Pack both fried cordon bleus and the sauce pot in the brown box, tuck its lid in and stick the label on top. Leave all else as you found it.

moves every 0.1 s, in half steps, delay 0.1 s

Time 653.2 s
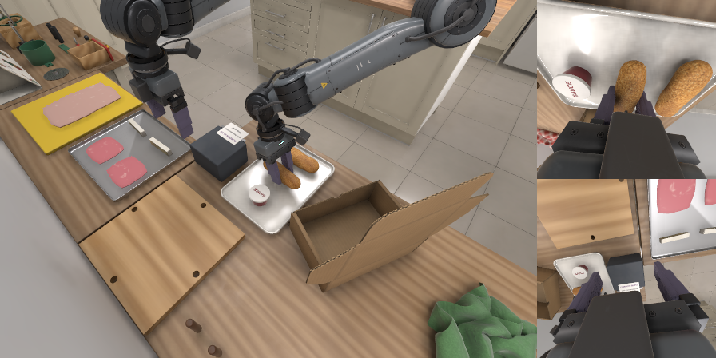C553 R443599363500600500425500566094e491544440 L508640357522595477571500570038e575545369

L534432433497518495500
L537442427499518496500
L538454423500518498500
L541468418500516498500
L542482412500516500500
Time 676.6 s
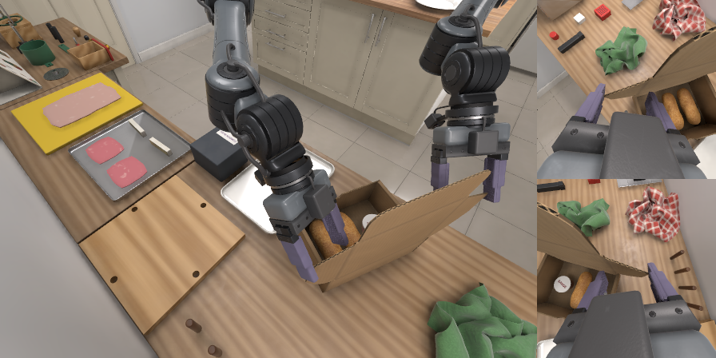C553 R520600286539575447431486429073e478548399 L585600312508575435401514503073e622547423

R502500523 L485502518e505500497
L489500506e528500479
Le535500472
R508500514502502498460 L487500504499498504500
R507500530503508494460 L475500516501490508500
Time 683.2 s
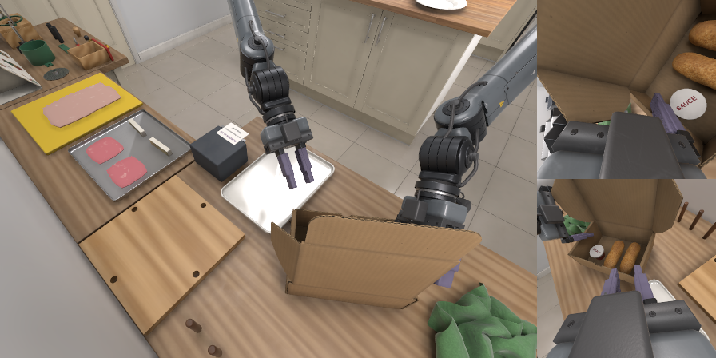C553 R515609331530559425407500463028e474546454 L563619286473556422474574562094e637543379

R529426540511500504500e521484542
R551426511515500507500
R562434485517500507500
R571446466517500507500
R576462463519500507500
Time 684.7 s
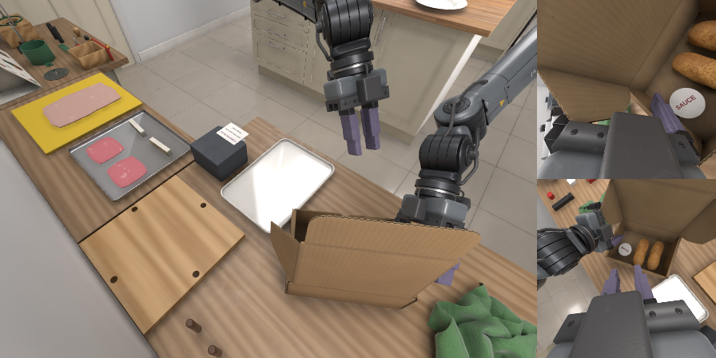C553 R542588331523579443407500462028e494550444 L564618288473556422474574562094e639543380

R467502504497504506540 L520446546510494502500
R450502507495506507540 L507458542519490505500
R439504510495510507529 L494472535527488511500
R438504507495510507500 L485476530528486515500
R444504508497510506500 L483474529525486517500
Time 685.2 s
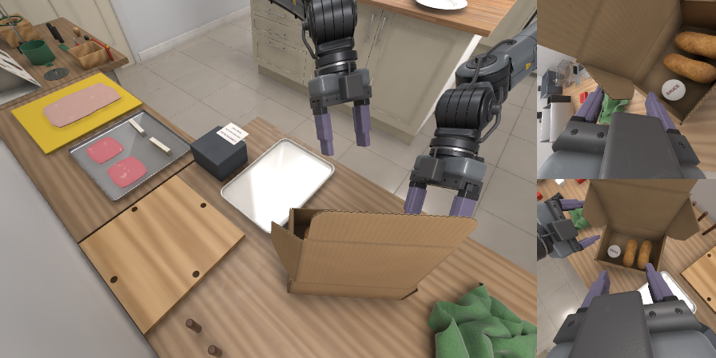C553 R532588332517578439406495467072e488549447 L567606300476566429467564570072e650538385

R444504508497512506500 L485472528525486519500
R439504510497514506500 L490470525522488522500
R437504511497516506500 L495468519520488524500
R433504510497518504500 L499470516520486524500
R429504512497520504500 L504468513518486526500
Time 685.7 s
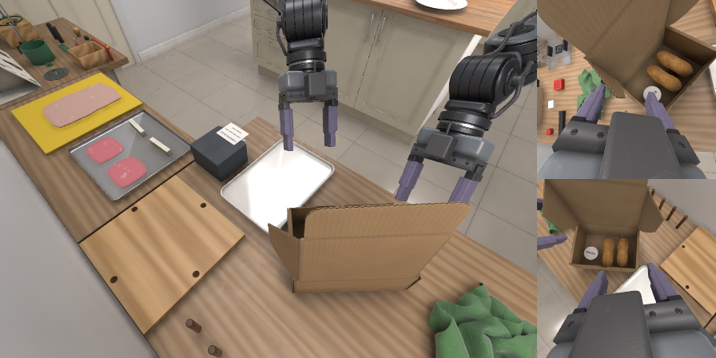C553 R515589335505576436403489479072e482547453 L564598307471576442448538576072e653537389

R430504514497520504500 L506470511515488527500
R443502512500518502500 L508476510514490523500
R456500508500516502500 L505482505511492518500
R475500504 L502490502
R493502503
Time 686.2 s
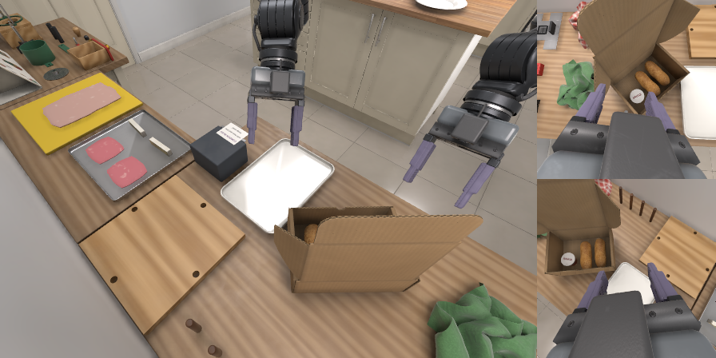C553 R499590338492575435401487496072e479545458 L566590310460576448433515573072e657534393

L500500500500500500500
hold
B501500501
B506495510
B517488527
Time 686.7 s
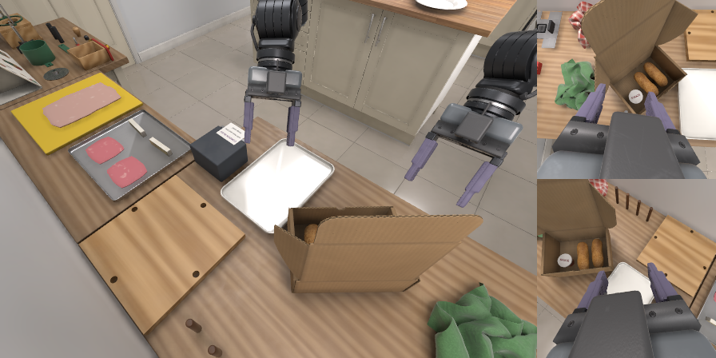C553 R498590338492575435401486497072e479545458 L566590310460576449433514573072e657534394

L496500497 B528480544
B536475555
B539473560
B537475557
B531479547
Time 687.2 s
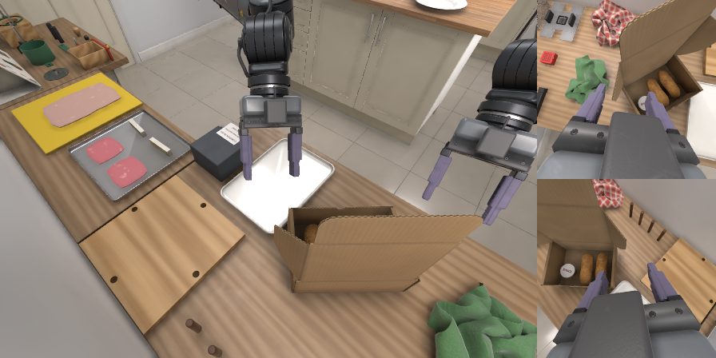C553 R500590315504575434403486478072e461545433 L571590300470576442421513559072e647534399

B520486532
B508494514
hold
hold
hold
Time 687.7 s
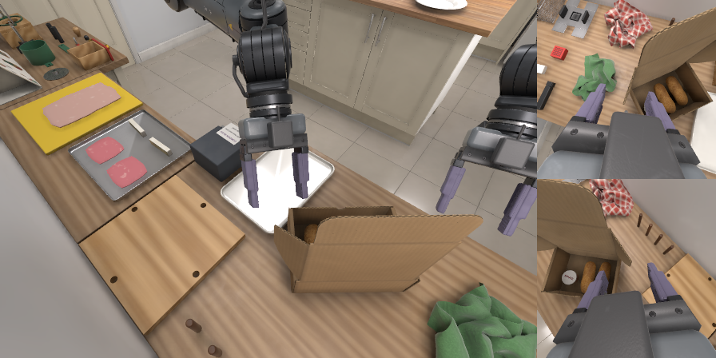C553 R502590306509575435405486471072e452545416 L575590296474576440416514553072e641534401

hold
hold
R504518476500490500500 L502518502500490500500
R508536455500482500500 L501536504500480500500
R511540451500488498500 L491544503506474503500
R521538463503498494500 L488538500511472504460
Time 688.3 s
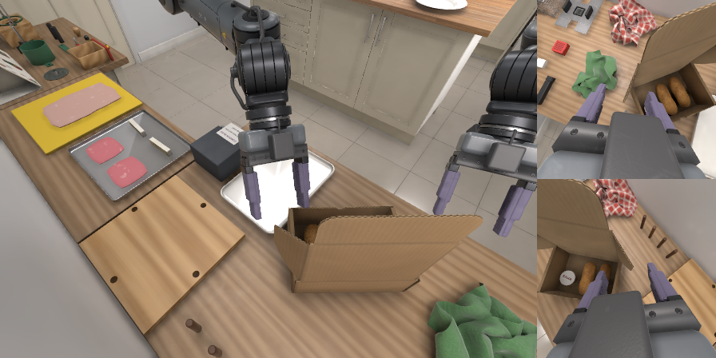C553 R503594301513575436408486465072e450546412 L575594297479576438412513546072e638536403

R526528478503508492500 L484526499516476503460
R525516494503514494500 L481516503515478505460
R525508510503518494500 L486510510513480504500
R523504520501520494500 L491506519512482502460
R525502521501518496500 L489502518510482502462
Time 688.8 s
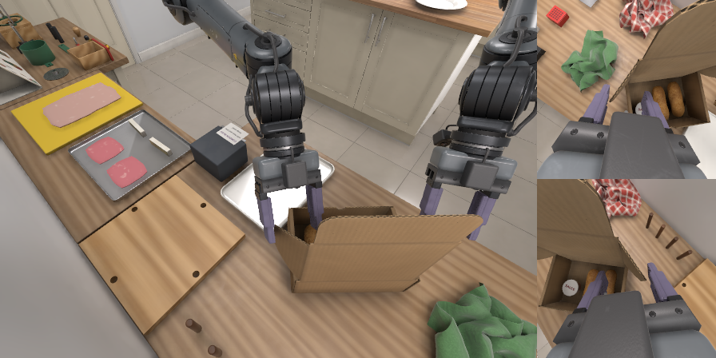C553 R509601297512576437404492472072e458549408 L571601298489583445404505527051e627543403

R527502517501518496500 L485504516510480502500
R528502511501518494500 L486504512510480502500
R528504511501518494500 L485504514508480503500
R531502510501520494500 L486504512506478503500
R532502506501520492500 L488506510504476503500
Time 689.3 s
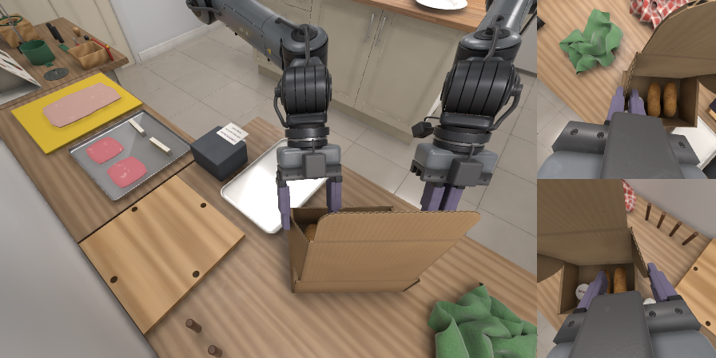C553 R515601301506576436401497487072e469549410 L568602301496587451401502511013e622545402

R528502503501516492500 L490506508502478502500
R522502504501512494500 L490506508502480502500
R513502504501508496500
hold
hold
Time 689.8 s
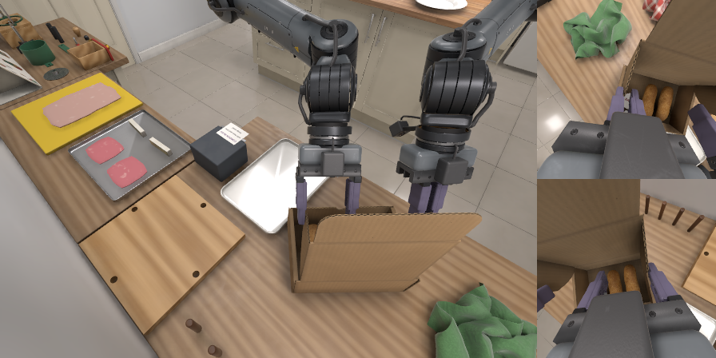C553 R522602302500577436400503502073e479548409 L565603304504588453400499491013e623545395

L500500500500500500487
hold
hold
hold
hold
hold
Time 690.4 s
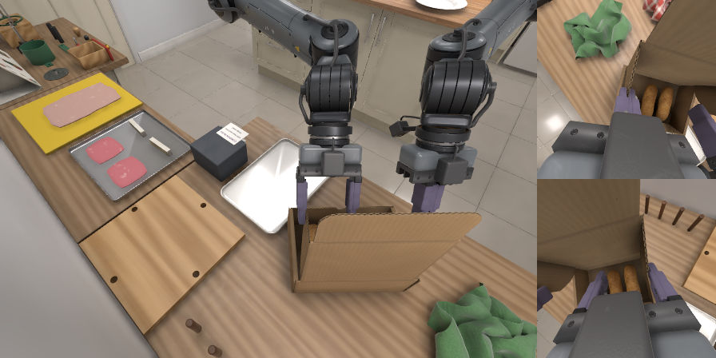C553 R523602302500577436400503503073e479548409 L565603304504588453400499491002e623545395

hold
R502508511496500499500 L499508508490500500500
R502516521492500499500 L497516516479500502500
R503524529488500500500 L500524524471500501500
R501530529488500500500 L497528526467500500500e511494504
R499532528488498500500 L497532526467500500500e498500514
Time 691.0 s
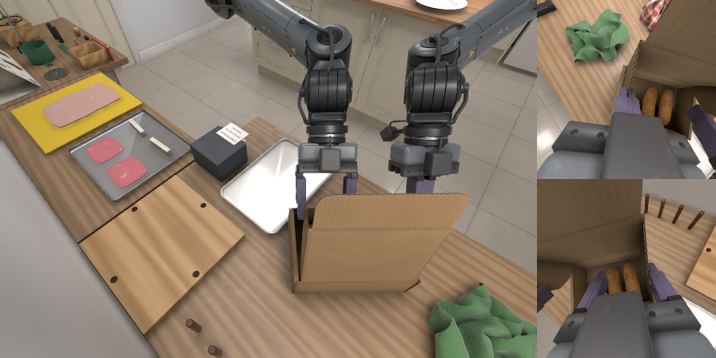C553 R523606307500572431400503503073e476547413 L565607308504578438400498491002e628543394

R499534526486498500500 L498532524467500500500e486506522
R500536524486498500500 L498536524469500501500
R498538522486498501500 L498538522469500501500
R499538518485498503500 L501538518470502499500
R497538516487496504500 L501536516470504497500
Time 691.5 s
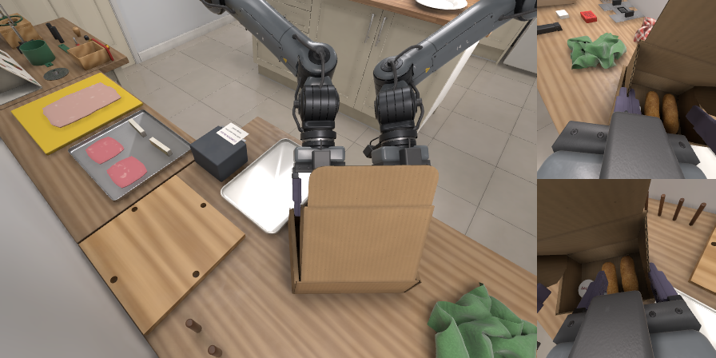C553 R523614313501563423400503501073e472546416 L565614313504555417400495492002e623545399

R496532511489496502500 L502532513476506496500
R494526509491498503500 L501526508482506497500
L501516506
R500504502
L500504502504500499500
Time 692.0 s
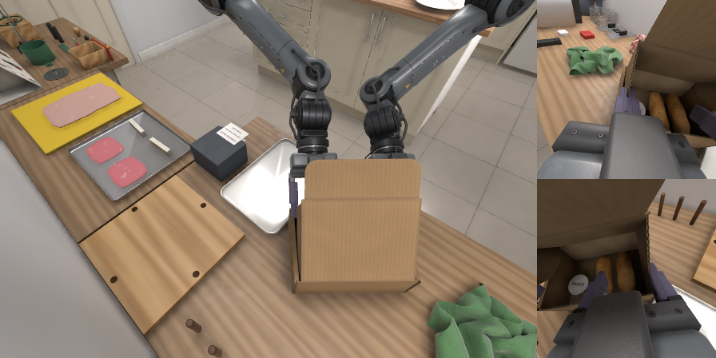C553 R522622316501556417400500499072e471546416 L566621316502534406400497497002e615548401

hold
hold
R476492508499490506500
R451484514496480511500
R430478516495474517500
R427474511493472519500
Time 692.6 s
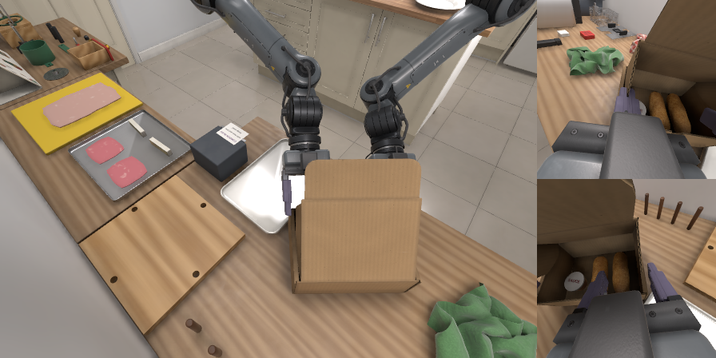C553 R516621318504555417400496492072e463546418 L566621316502534406400498497002e615548401

R433476502493470519500
R441476490493468519500
R452478475493470519500
R460482464493470519500
R471484456495470519500
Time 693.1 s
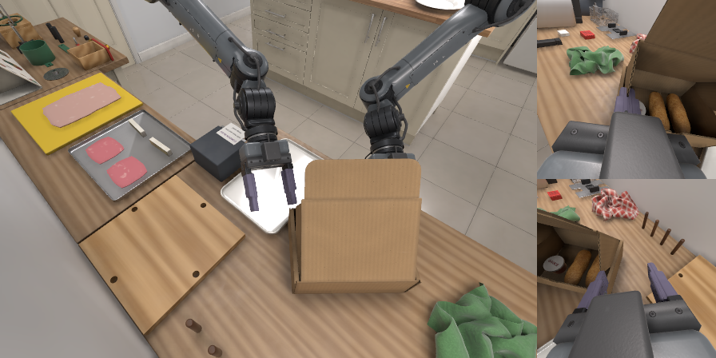C553 R499614316518552416409477466072e436540416 L566621316503534406400498496002e615548401

R477484449495470519500e439488442
R488486443493470519500
R495490438493470519500
R507494436495470519500
R516496434495468519522
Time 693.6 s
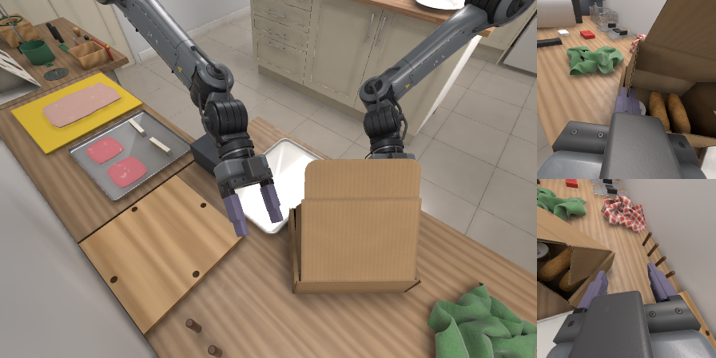C553 R494610302532551420428458444072e422538401 L566621316503535406400498496002e614548401

R526500434495468519500
R532504435495470519500
R540504436493470519500
R547508439493470519500
R556514445495470519500
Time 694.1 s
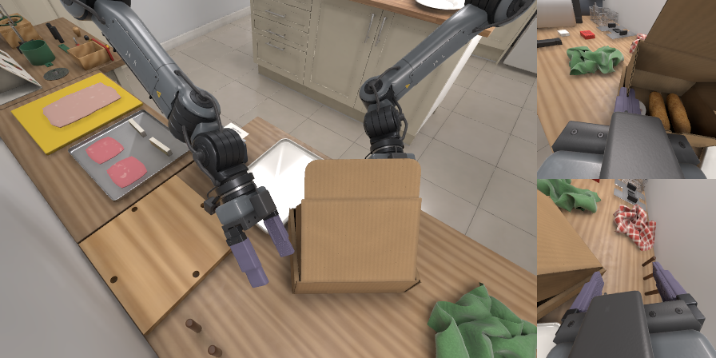C553 R501610285544554428453445431089e422540381 L566621316503535406400498496002e615548401

R566518451495470519500
R574522460495470519500
R578526471495470519500
R578526483493474517500
R572522493491478515500
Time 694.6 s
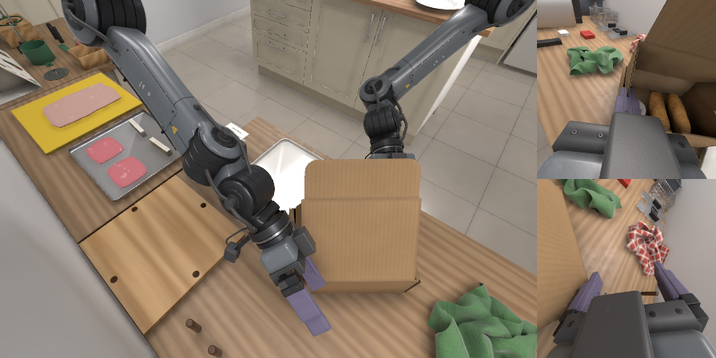C553 R521616271554559439489434426094e435543362 L566621316503535406400498496002e614548401

R560518505490488508500
R545510512489498502500 L498502502504500501526
R526506515492500501500
hold
L498502500
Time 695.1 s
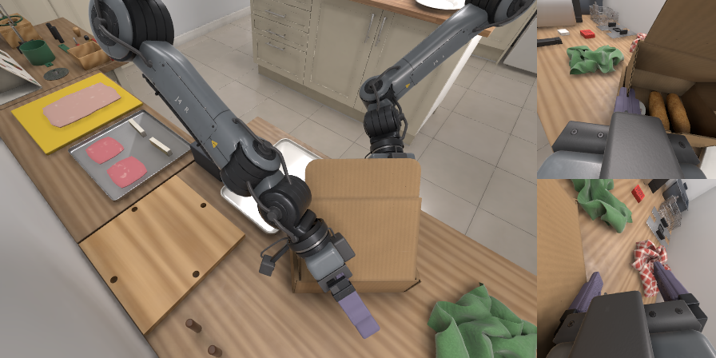C553 R535619271556558440502427432093e445545358 L566621316503535406400498496002e615548401

hold
hold
L503498507
L501488531504500501500
L496476558510500500500e530486526
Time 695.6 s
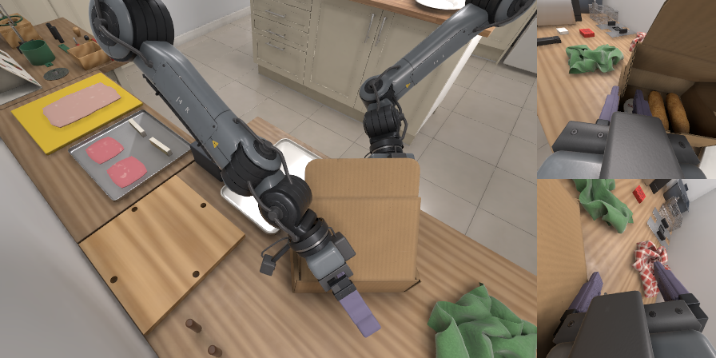C553 R535619271556558440502427432093e445545358 L565621316502536407400497496028e615548401

L487456573513500498500e535482533
L477438573513502498500e528480550
L469428570513502498500e515480564
L467424561511502498500e502480571
L458420531513502498500e483486564
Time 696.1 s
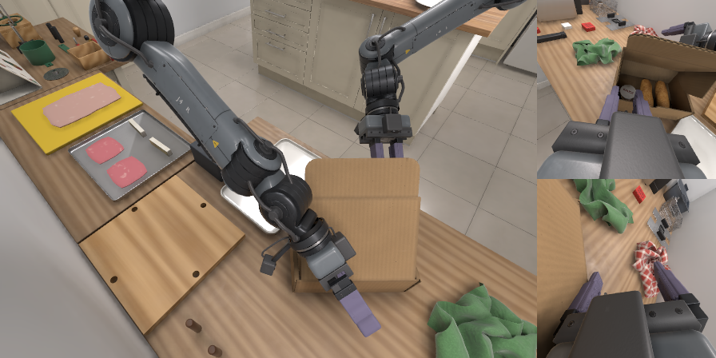C553 R535619271556558440502427432093e445545358 L560608334502546411400499498028e622543413

L452420498514500499500e464498544
L447426464514500499500e446514519
L446436448516500499500e425522511
L448458440520500500500e409526496
L449484444524500500500
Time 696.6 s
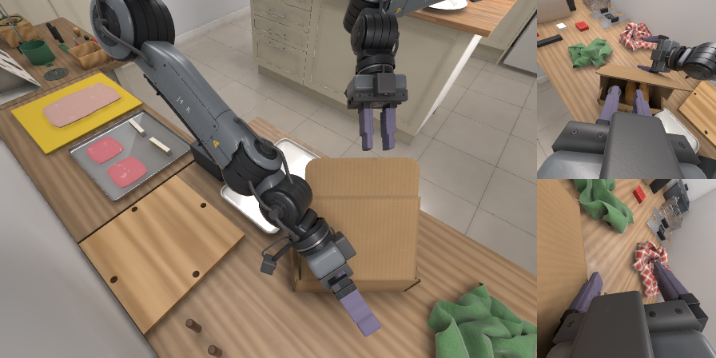C553 R535619271556558440502427432093e445545358 L547587332502558419400500498028e610544423

L457506454524500500500
L469520470522500502500
L481520480
L490514486504502501500
L496512489500502500500
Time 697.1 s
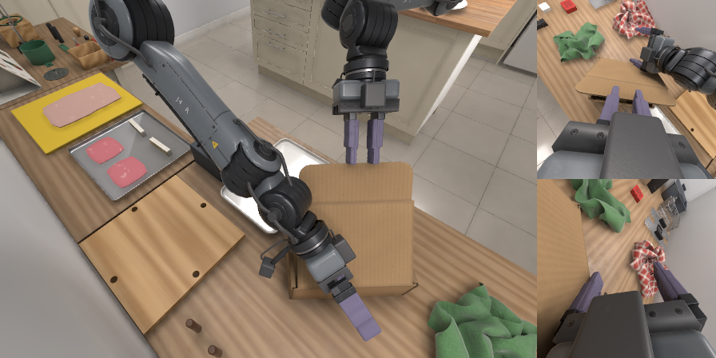C553 R535619270555557439502426433092e445545357 L538587322502573432400500498027e592548418

hold
hold
R498508510500498498500 L497498493498502502500
R493508505496496497500 L498492498500500500500e486498512
R489508504492498499500 L496504499504500501500e470494519
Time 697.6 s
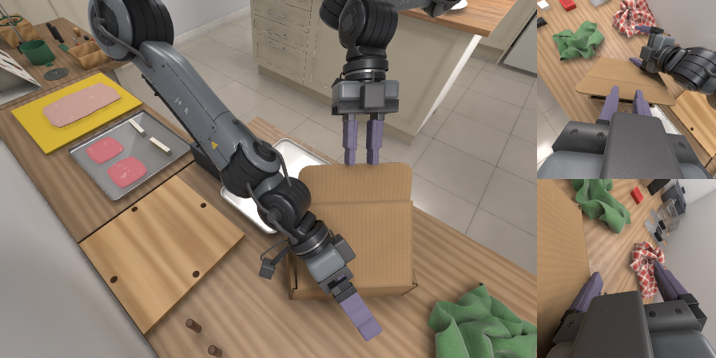C553 R535618270557556439503425434092e445545357 L538586322502574433400500498028e590549417

R488506508488500500500 L489522502510498502500
R494504509488500500500 L487534506512498500500
R495504507492500501500 L484536509514498500500
L490524510
hold
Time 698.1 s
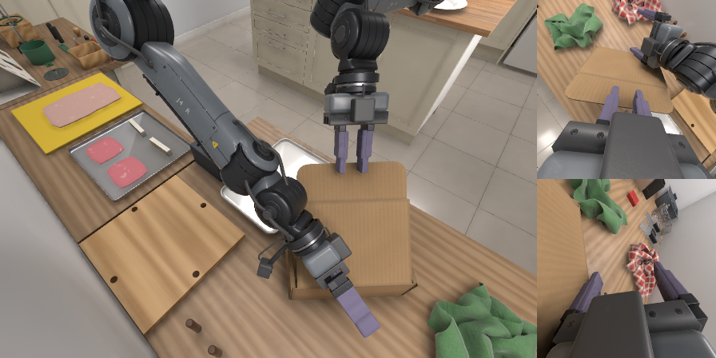C553 R534618270557551436503421439092e445545359 L535592323503580440400500496028e582548419

hold
hold
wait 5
R495506507498500500500 L499520518512500500500
R494506509494500499500 L498544536524500502500e473490517
R494502511488500500500 L496564548532500502500e459486523
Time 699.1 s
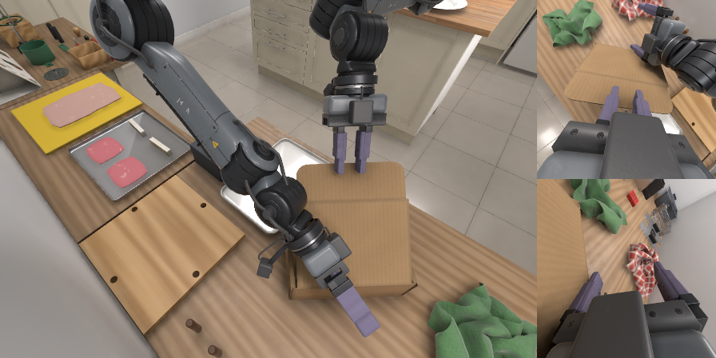C553 R534618270557550435503420440093e445545359 L535595324503583444400500496028e581548419

R496502513480500500500 L497578550536500500500
R495500515476500500500 L498586544536500502500
R495500515476500500500 L499588538532500502500e495504485
R495502515478500500500 L498586532528500501500e497506481
R495504515482502501500 L500582524524500502500
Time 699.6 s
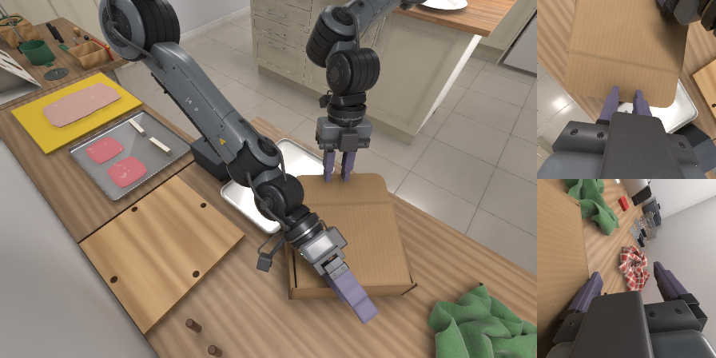C553 R534616272558537427502410456092e446547363 L534616336501596472400500496028e574546420

R494506511490502500500 L501574518520500502500
L499566516514500500500
L499562508508500501500e490502486
L499564506e503506482
L503554492492500499500e513508486
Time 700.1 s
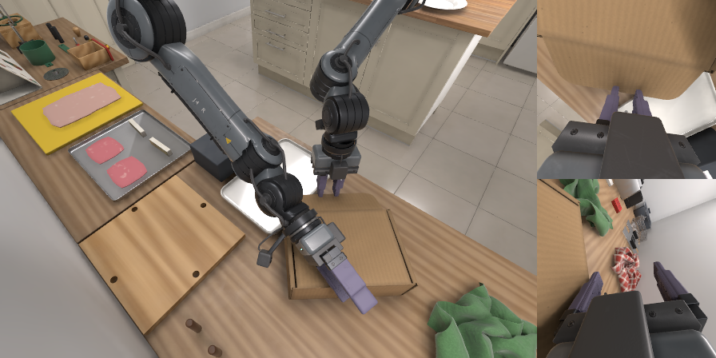C553 R534615273557530424501407465092e448548365 L534635340500599487400500496028e571547416

L504536478478500498500e513504496
L502510468472500499500
L501486462472500499500
R495514503508500501500 L501466462
R496516501516500501500 L500454467498500500500
